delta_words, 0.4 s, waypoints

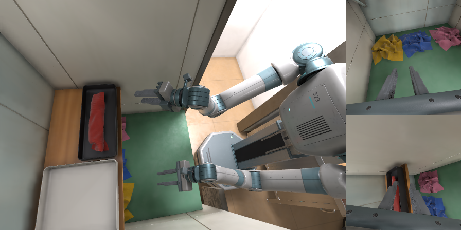R -59 628 351, -78 56 28, 53 83 -19, 36. L 42 901 47, -73 68 -6, -8 0 100, 36. Base. Camera 1850, 11 91 40, 99 -12 0

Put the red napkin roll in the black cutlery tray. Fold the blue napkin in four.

R right 2 down 59 near 24 tipaway 16 ccw 18 tipright 6 L right 0 B500500500
